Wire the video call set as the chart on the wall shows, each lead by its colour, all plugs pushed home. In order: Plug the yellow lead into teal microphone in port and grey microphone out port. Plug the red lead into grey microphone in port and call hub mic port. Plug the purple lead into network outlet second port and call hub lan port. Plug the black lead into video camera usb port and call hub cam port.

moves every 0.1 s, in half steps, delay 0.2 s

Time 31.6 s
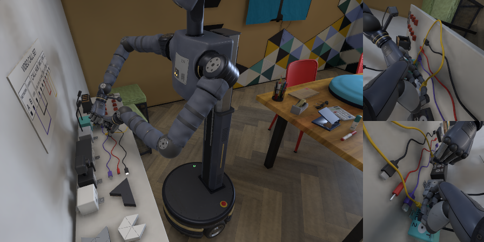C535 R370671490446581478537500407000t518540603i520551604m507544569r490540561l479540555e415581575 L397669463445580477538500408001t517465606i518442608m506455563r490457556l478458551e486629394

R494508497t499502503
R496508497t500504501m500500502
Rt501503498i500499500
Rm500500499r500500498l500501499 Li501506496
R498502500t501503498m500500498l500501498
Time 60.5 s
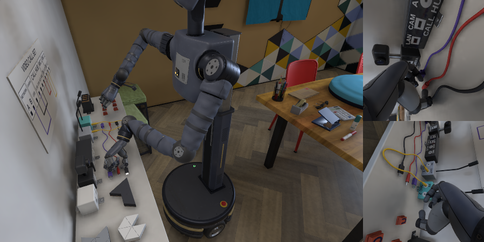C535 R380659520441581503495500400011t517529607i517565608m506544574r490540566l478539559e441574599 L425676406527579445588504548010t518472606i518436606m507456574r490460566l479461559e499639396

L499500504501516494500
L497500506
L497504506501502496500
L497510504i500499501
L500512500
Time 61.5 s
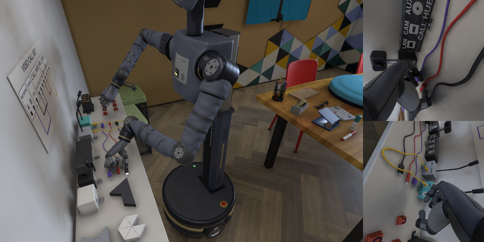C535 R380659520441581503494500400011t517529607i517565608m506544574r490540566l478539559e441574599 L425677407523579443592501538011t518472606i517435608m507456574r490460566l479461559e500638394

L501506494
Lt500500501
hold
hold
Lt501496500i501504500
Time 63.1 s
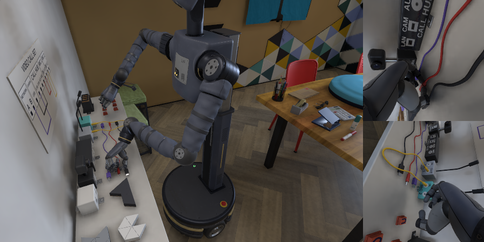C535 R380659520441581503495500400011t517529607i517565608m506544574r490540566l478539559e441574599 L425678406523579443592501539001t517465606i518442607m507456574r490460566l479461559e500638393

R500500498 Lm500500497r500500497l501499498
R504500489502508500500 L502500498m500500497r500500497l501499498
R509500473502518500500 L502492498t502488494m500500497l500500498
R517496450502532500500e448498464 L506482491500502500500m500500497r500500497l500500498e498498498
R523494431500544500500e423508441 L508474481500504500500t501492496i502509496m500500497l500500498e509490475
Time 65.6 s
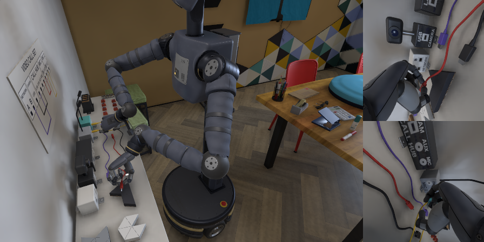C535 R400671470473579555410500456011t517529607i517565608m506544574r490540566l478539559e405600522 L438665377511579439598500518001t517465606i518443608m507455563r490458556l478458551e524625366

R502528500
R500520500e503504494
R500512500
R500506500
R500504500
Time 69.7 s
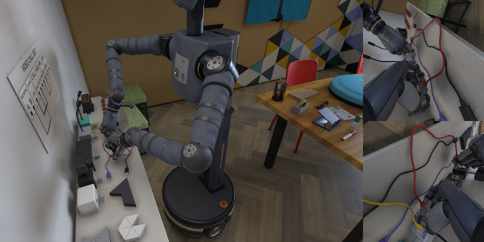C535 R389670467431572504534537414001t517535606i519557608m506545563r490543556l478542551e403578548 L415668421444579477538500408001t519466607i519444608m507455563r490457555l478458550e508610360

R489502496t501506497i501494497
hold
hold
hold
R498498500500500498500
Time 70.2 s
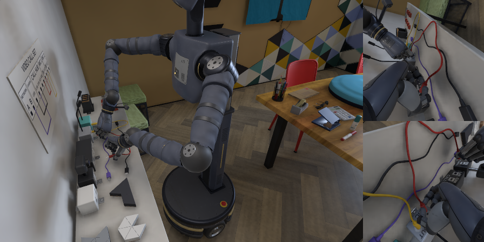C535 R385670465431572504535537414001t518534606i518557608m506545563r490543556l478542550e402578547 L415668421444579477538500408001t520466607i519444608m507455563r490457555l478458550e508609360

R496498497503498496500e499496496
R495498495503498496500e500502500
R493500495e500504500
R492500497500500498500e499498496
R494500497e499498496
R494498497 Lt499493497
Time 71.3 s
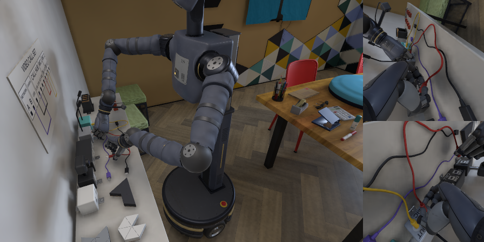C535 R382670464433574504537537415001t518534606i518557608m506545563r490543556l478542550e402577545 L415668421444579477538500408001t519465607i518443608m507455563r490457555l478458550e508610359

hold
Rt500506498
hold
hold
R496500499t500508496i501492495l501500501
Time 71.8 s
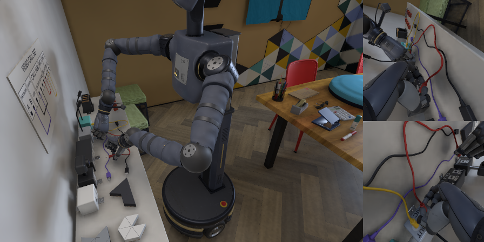C535 R382670464433574504536537415001t518534606i518557608m506545563r490543556l478542550e402577545 L415668421444579477538500408001t519465607i518443608m507455563r490457555l478458550e508610359

R494500501t501509496i502492495
R494500499t501510495i502491495
R494502497t501512494i503489494
R493500495t500513493i502487492
Rt501515492i501486491
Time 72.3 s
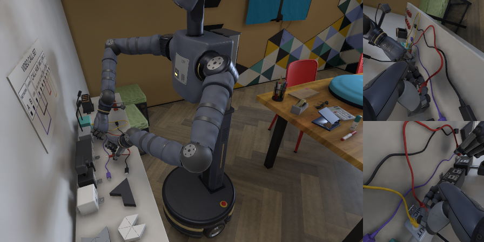C535 R382670464433574504536537415001t518535606i519557608m506545563r490543556l478542551e402577545 L415668421444579477538500408001t519465607i518443608m507455563r490457555l478458550e508610359

R495498495t501517490i498486490
R492498497t503519489i501483489
R490500498
R490502500
Rt502519488i503484489
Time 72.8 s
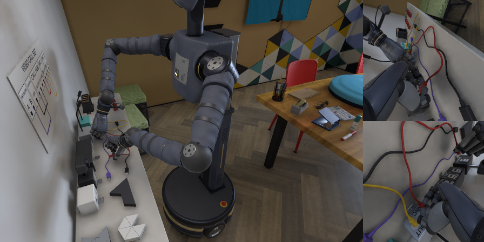C535 R381670463433574504536537415001t518535607i519556608m506545563r490543556l478542551e402576544 L415668421444579477538500408001t519465607i518443608m507455563r490457555l478458550e508610359

R492502499
hold
hold
hold
hold
R498502500
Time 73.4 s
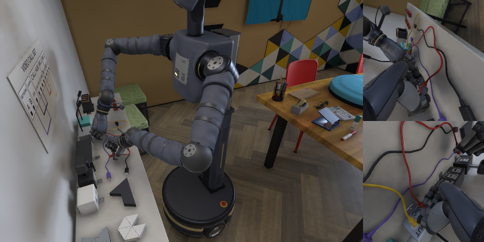C535 R381670463433574504536537415001t518535607i519556608m506545563r490543556l478542551e402576544 L415668421444579477538500408001t519465607i518443608m507455563r490457555l478458550e508610359

Lt499493496
R498502500
hold
hold
R500500500
hold
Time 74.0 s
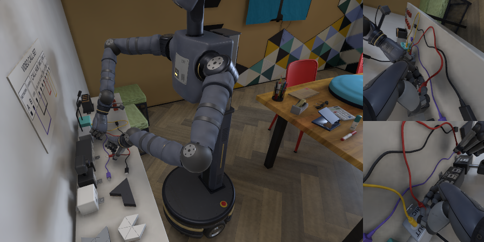C535 R381670463433574504536537415001t518535607i519556608m506545563r490543556l478542551e402577544 L415668421444579477538500408001t518465607i518443608m507455563r490457555l478458550e508610359

hold
hold
Rt501512493i502490494
Rt500502499i500498499
Rt500499500i500501500
Rt500497500i499503500
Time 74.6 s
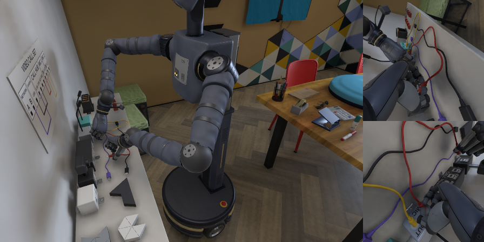C535 R381670463433574504536537415001t518535607i519556608m506545563r490543556l478542551e402576544 L415668421444579477538500408001t518465607i518443608m507455563r490457555l478458550e508610359

Rt500495500i499504500
Rt500493500i499507500m500500502r500499501l500499501
Rt500496500i499506500m500499506r500500503l500498504
Rm500500506r500499504l500499503
Rm500500506r500497504l501499506
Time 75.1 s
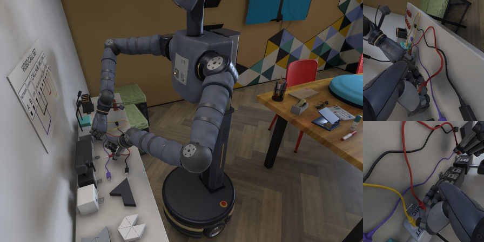C535 R380670463433574504536537415011t518528607i518563608m506544565r490542557l478541552e402577544 L415668421444579477538500408001t518465607i518443608m507455563r490457555l478458550e508610359

Rm500500505r500498505
R500500500m500499505r499500504l501499504
R498502502r500501503l500500502
Rr500500502
R503502505l500500501
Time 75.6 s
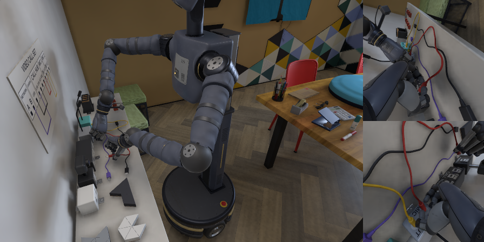C535 R380670463433574504536537415011t518528607i518565608m506543574r490541564l479539559e402577544 L415668421444579477538500408001t518465607i518443608m507455563r490457555l478458550e508610359

R509502506500502502500r500499501
R513502506r500500501
R511502504
R508502503500500502500
R506502503
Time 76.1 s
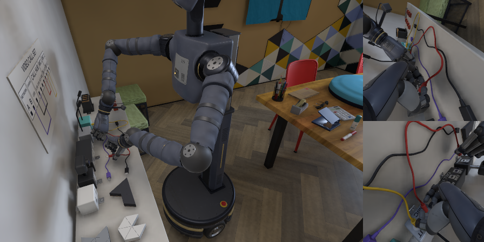C535 R382671464433574504535537414011t518528607i518565608m506543574r490540566l479539560e402578546 L415668421444579477538500408001t518465607i518443608m507455563r490457555l478458550e508610359

hold
hold
R498500498
hold
R496500499
R494500499
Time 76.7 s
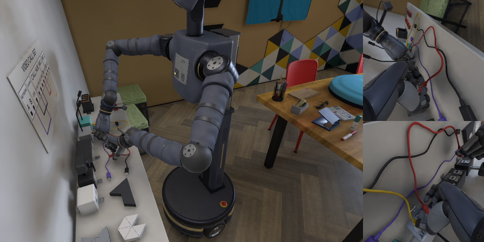C535 R383671464432573504535538414011t518528607i518565608m506543574r490540566l479539560e402579546 L415668421444579477538500408001t518465607i518443608m507455563r490457555l478458550e508610359

hold
R496500499
hold
hold
hold
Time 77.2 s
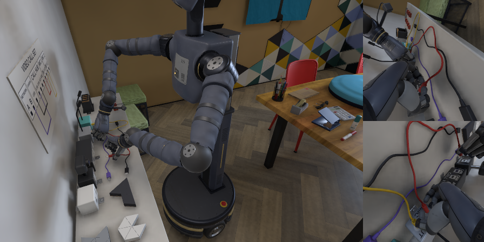C535 R382671464432573504535538414011t518528607i518565608m506543574r490540566l479539560e402579546 L415668421444579477538500408001t518465607i518443608m507455563r490457555l478458550e508610359

Rt500505500i501495500
hold
Ri501495500
Ri500495500
Rt499502500i500495500
Ri500495500
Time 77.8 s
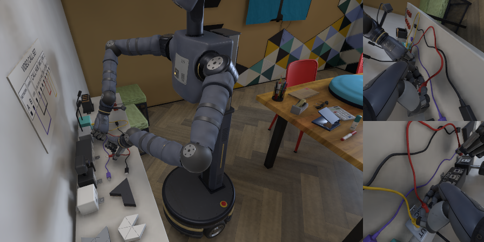C535 R382671464432573504535538414003t518533607i519559608m506543574r490540566l479539560e402579546 L415668421444579477538500408001t518465607i518443608m507455563r490457555l478458550e508610359

Rt500501498i500497498
Rt501508494i502491494m500500498r500500498l500500498
Rt502515491i503486490m500500497r500500497
Rt502517491i503485490m500500497l501500497
Rt502517492i503483490m500500497r500500497
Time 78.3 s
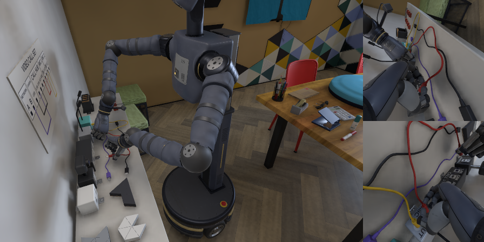C535 R381671464432573504535538414000t517535605i519556607m506543572r490540564l479539558e402579546 L415668421444579477538500408001t518465607i518443608m507455563r490457555l478458550e508610359

Rt503516492m500500497r500500497l501501497
Rm500500497
Rm500500497r500500497l500500498
Ri503483488m500500497l500500498
Rm500500497r500501497l500500498
R498498500
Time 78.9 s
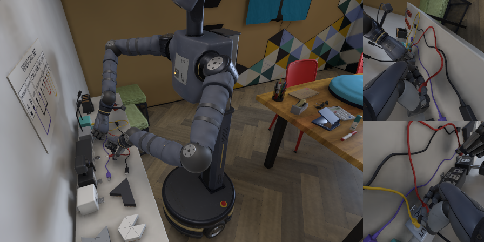C535 R382671464432573504535538414000t517536605i519556608m506543567r491540559l479540554e402579546 L415668421444579477538500408001t518465607i518443608m507455563r490457555l478458550e508610359

R498500500m500501498l500501498
Rm500501498r499501498
R496500497
hold
R496498497
R494496499
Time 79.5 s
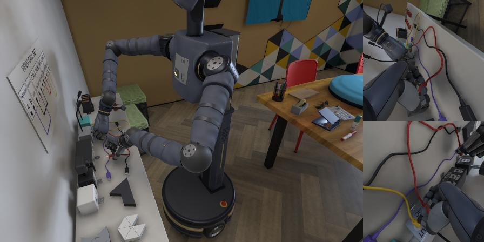C535 R381671464432573504535538414000t518536605i519556608m506544563r490542556l478541551e402579545 L415668421444579477538500408001t518465607i518443608m507455563r490457555l478458550e508610359

R492496499
R492498501
R492500501
R492500499
hold
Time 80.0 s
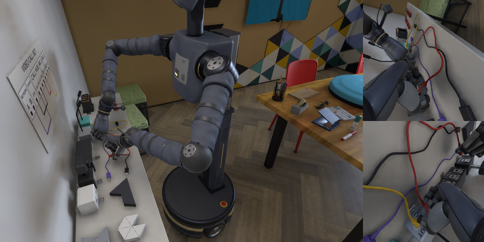C535 R381671464432573504535538414000t518536605i519556608m506544563r490542556l478541551e402579545 L415668421444579477538500408001t518465607i518443608m507455563r490457555l478458550e508610359

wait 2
R490498498
R490500498
R491500496
hold
R489498496
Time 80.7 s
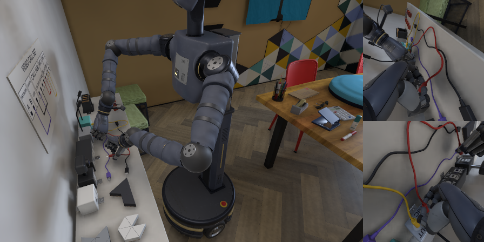C535 R381672464432573504535538414000t518536605i519556608m506544563r490542556l478541551e402579545 L415668421444579477538500408001t518465607i518443608m507455563r490457555l478458550e508610359

R489496496t502515493m500501499r500501500l500501499
R486496497
hold
R484498499
hold
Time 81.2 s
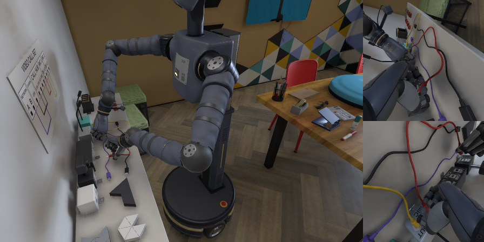C535 R381671463432573504536538414000t518536605i519556607m506545562r490543556l478542551e402578545 L415668421444579477538500408001t518465607i518443608m507455563r490457555l478458550e508610359

R486498497
R487498495
hold
hold
R490498498t501511495i502487491
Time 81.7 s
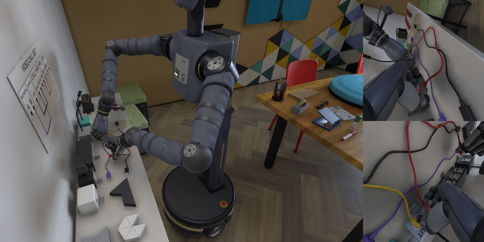C535 R381672463432573504536538414000t519536605i519555607m506545562r490543556l478542551e402579545 L415668421444579477538500408001t518465607i518443608m507455563r490457555l478458550e508610359

R496498501t501504499i501495498
R500498502t500499500i500501500
R504500503t500498500i499502500
R509498506500502498500t500497500i499503500
R517498507501502496500t500496501i499503499
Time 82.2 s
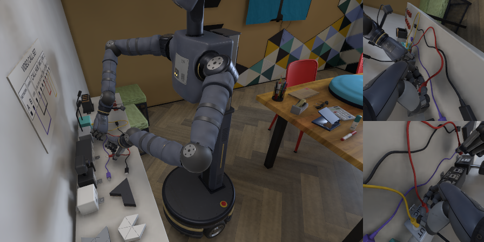C535 R381671464432573504535538414002t518534605i519558608m506545562r490543556l478542551e402579546 L415668421444579477538500408001t518465607i518443608m507455563r490457555l478458550e508610359

R519496506501502496500t500497500i500502499
R518496503501502496500t500500499i500503500m500500501r500500501l500500501
R512498502t500501500m500499505r500500503l500498504
Rt499501501i499502500m500498507r500499504l500499503
Rt499500501i499501500m500498507r500498507l500499504
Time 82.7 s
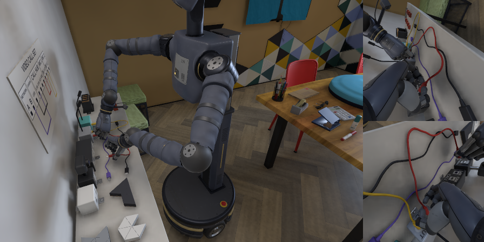C535 R385671465434575506535537414007t518531605i519562608m506545564r490543557l478541552e402578547 L415668421444579477538500408001t518465607i518443608m507455563r490457555l478458550e508610359

Rt499499501m500500506
Rt499504500i500496500m500500505r500499506l501498505
Rt500505500
R498498500i500495500r500500502l501499503
Ri500495500
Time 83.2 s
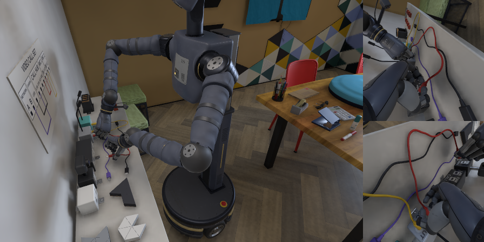C535 R385671465434575506535537414003t517534606i518560608m506543573r490540566l478539558e402579547 L415668421444579477538500408001t518465607i518443608m507455563r490457555l478458550e508610359

Ri501495500 Lt500494497i501507496
Rt500501500i501495500
Rt500502500i501495500
Rt500503500i500501500
Rt500502499i500496498r500500499
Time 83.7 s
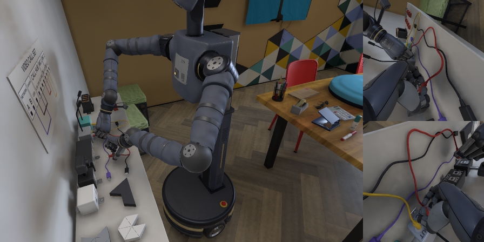C535 R385671465434575506535537414000t518537606i519554609m506543574r490540566l479539559e402578547 L415668421444579477538500408001t518465607i518443608m507455563r490457555l478458550e508610359

Rt501509494i502489493m500500498r500500497l500501498
R500500500t502514490i503483489m500500497l501500497
Rt502516489i504483488m500500497r500500497l501500497
Ri504483488m500500497r500500497l501501498
Rm500500497r500500497l501500498
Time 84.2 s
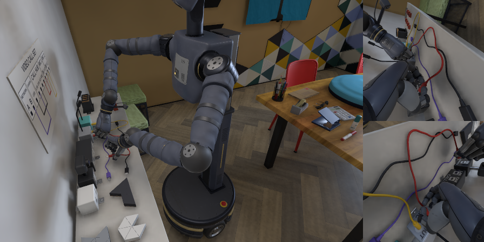C535 R385671465434575506535537414000t518537606i519554608m507543571r490540563l479539556e402578547 L415668421444579477538500408001t518465607i518443608m507455563r490457555l478458550e508610359

R498500500m500500497r500500497l500500498
R496500499m500500497r500500497l500500498
R494500499
R489500496m500500497r500501497l500501498
R483500495
R479498494
R477496492t501515492i503485490m500501498r500501499l500501499
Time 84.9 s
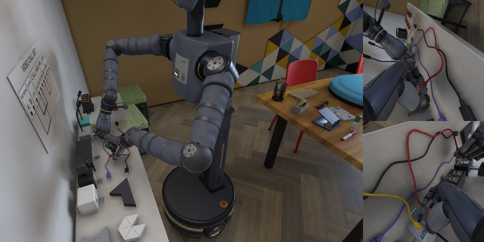C535 R384671465434575506535537414000t518538605i519553607m507543565r490541558l479540552e402578546 L415668422444579477538500408001t518465607i518443608m507455563r490457555l478458550e508610359

R473496493
R470498495
R475498493m500501499r499501499l500501499
R477498492
R477498490
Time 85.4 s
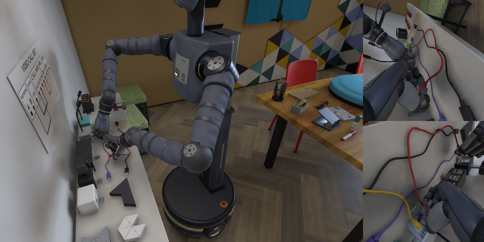C535 R383671465435576506535537414000t519538604i520553607m507544563r490542557l478541551e402578545 L416668422444579477538500408001t518465607i518443608m507455563r490457555l478458550e508610359

R477496490
R477492492
R477490494
R476492496
R476494498
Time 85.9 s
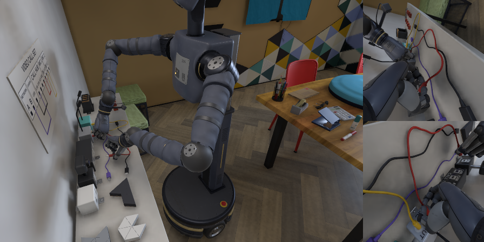C535 R383671464435576506535537414000t519538604i520553607m507545563r490542556l478542551e402578545 L416668422444579477538500408001t517465607i518443608m507455563r490457555l478458550e508610359

hold
hold
R478496496t501513494i502487492m500500501l501499501
R482496497t500504498i501497497m500499505r500500502
R490496498t499494503i499509501m500498510r500499505l501497505
R498496500t498490503i498513501m500500508r500498509l501498508 L496502501
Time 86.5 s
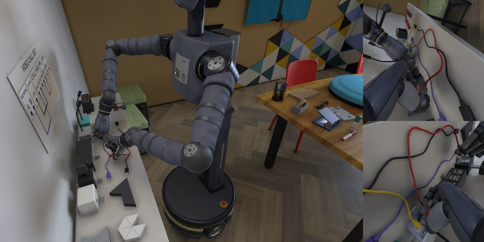C535 R383671464434575506535537414000t519538604i520553606m507545564r490542557l478542551e402578546 L416668421444579477538500408001t517465607i518443608m507455563r490457555l478458550e508610359

R508492501t498488503i498512501m500500506e500490502 L492502511
R519484508t499493501i497508501m500500503 L483502525
R523472520500506498500t500498500i499502501r500500502 L471502546
R519466538500514500500 L460504560
R515468560500526500500i500498500 L450504570500502500500
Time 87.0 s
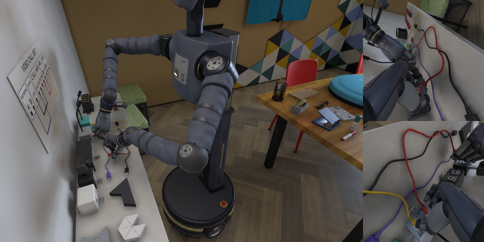C535 R385668466434575507534537414013t517527607i517567608m507544574r490540566l479539559e403576548 L412669427444580477538500408001t517465607i518443608m507455563r490457555l478458550e504612363

R514472580500536500500t500501500 L448504574
R512474590500542500500 L451502566
R510478587502542500500 L455504555t501493497i502508496
R508482567502532500500e522492545 L459502533500500500500t500494497i501506496
R504488543500520500500 L467500512
